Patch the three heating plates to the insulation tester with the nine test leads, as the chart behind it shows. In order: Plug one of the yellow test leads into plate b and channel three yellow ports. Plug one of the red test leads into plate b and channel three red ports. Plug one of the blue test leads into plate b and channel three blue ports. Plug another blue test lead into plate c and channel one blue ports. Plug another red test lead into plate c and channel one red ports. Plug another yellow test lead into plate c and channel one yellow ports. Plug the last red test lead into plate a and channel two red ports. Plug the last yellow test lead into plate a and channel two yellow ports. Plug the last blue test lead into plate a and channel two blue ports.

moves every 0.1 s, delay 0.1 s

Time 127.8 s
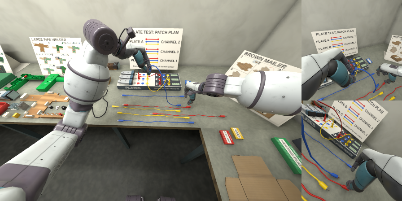C552 R564627355502600501493499600021t522529653i522586655m509554592e656544263 L501574360551585488480499402000t521456653i524430655m509445579e407615298

R503498502499497500500t499500500i500499500m500500501 L515484501
R502499502499497500500t500504500i500498500 L515484501
R503499501499497501500 L514485501
R502499501i500498500m500501500 L512486501
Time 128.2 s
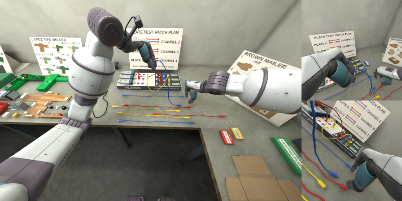C552 R565626356502600500488501599017t521531653i523583655m509554593e657543262 L507568361551585489480499402000t521456653i524430655m509445579e412611303

R502499501499498500500t501511498i502489498m500500497 L511488501
R502499501499498500500t500502500i500500501m499500500 L511489501
R502498502499498500500t500505499i500496499m500500499 L509491501
R502499501t499496501i499505501m500500501 L508492501e501492506
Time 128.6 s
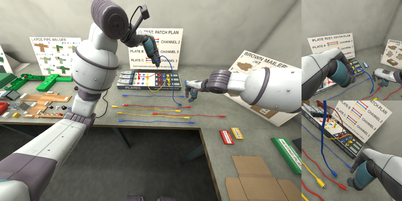C552 R566626356502600498486502599009t522537652i523579654m508554592e657543261 L511563361551585488480499402000t521456653i524430655m509445579e416608307

R502499501499499500500m500500501 L506493501e496490506
L503495500e495493503
Ri500502500 Le497498501
hold
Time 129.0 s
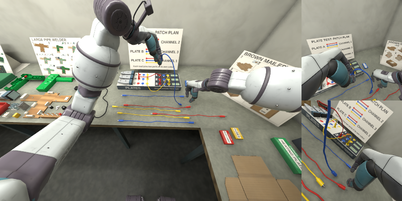C552 R566626357502600497485503599014t521534653i523582655m508554593e657542262 L513562361551585489480499402000t521456653i524430655m509445579e415605309

R500500500
hold
hold
hold
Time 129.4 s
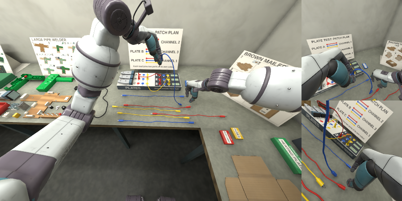C552 R566626357502600497485503599014t521534653i523582655m508554593e657542262 L513562361551585488480499402000t521456653i524430655m509445579e415605309

hold
hold
R489507495503498498500 L500499500
R478513491505496496500e493505513 L500498500
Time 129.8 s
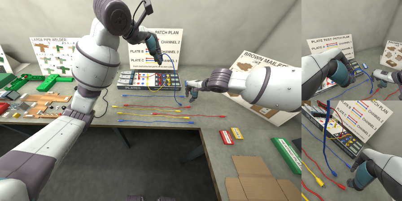C552 R563627356504600500483501599014t521534653i523582655m508554593e657543262 L513562361551585488480499402000t521456653i524430655m509445579e415605309

R471518488506494494500 L500497501
R472517489506495494500
R477516491504497496500 L499498500
R483511494 L500498499
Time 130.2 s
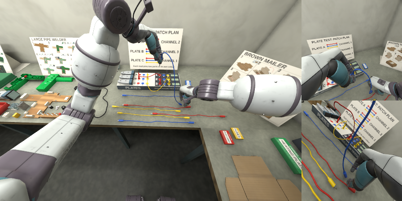C552 R554633352510599506478496597014t521534653i523582655m508554593e653547269 L513561361551585488480499402000t521456653i524430655m509445579e416605310

R491506498
hold
hold
hold
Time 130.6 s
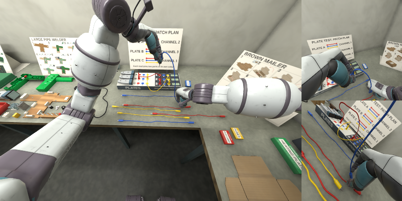C552 R552635352510599506478496597014t521534653i523582655m508554593e651548271 L513560361551585488480499402000t521456653i524430655m509445579e416604310

hold
hold
hold
hold
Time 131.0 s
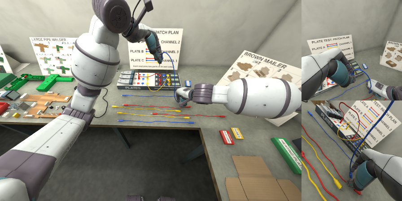C552 R552635352510599506478496597014t521534653i523582655m508554593e651548271 L513560361551585488480499402000t521456653i524430655m509445579e416604310

R499500501t500502500i500499500
R499500502t500505500i500496500
Rt500505500i500496500
Rt500505500i500495500
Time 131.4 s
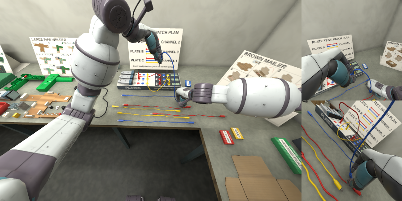C552 R552635353510599506478496597009t521538653i523579655m508554593e651548271 L513560361551585488480499402000t521456653i524430655m509445579e416604310

Rt500504500i500495500
Rt500504500i501495500
Rt500504500i501495500
Rt500504500i501495500
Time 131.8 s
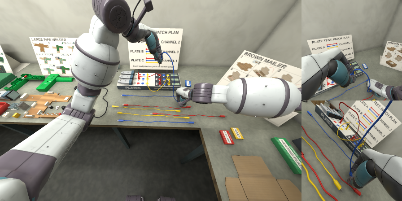C552 R552635353510599506478496597001t522542653i524574655m508554593e651548271 L513560361551585488480499402000t521456653i524430655m509445579e416604310

Rt500502500i500497500
Rt500505498i500495498m500500499
Rt501512496i501489496m500499496
Rt502516494i503485494
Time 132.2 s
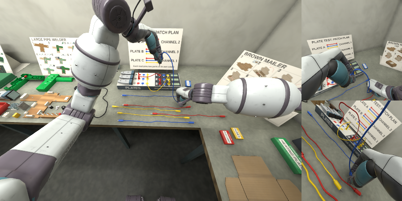C552 R552635353510599506478496597000t521544653i524571655m508554592e651548271 L513560361551585488480499402000t521456653i524430655m509445579e416604310

Rm500500496
Rt503515495m500500496
Rm500500496
Rm500500496
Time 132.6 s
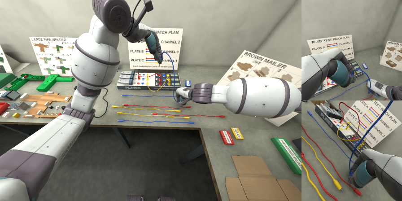C552 R552635353510599506478496597000t520544652i525571654m508554586e651548271 L513560361551585488480499402000t521456653i524430655m509445579e416604310

hold
Rm500500496
hold
Rt504516495m500500497
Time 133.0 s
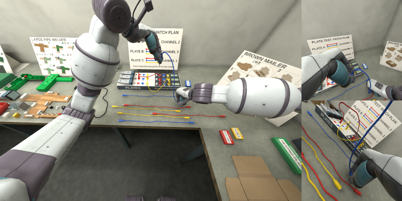C552 R552635353510599506478496597000t520544652i525570654m509554581e651548271 L513560361551585488480499402000t521456653i524430655m509445579e416604310

R499493502499500502500m500501498 L497503505500501499500
R498479505498500505500 L491511515500504498500
R498463509497500509500m500502498e506482492 L485519526500507498500
R497452512496501511500e508478490 L480524533499510497500
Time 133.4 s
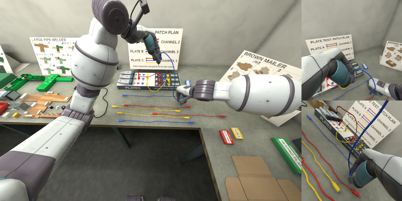C552 R551627354504600504478497597000t521545652i525571654m509555579e652545270 L510564366551585486475499403000t521456653i524430655m509445579e413606308

R496447513496501513500e507477490 L478526537499511497500
R495446513495501514500e506479491 L477529538499511496500
R495448517495501515500e505482493 L477529538499510496500
R491452525495501516500e501486500 L477528538499510496500
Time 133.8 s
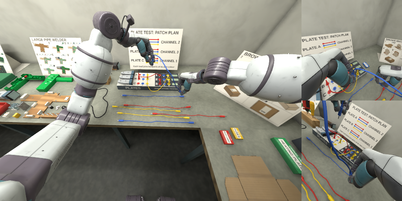C552 R549606360485599499480498598000t521545652i525571654m509556578e655537266 L502575381552582476460498408000t521456653i524430655m509445579e409608305

R486463534495501517500e493491511 L477528539500511497500
R481475543494501518500 L477527539500511497500
R478489548494501517500t505515495 L478528539500510497500
R477499550495501517500 L478530539499510497500
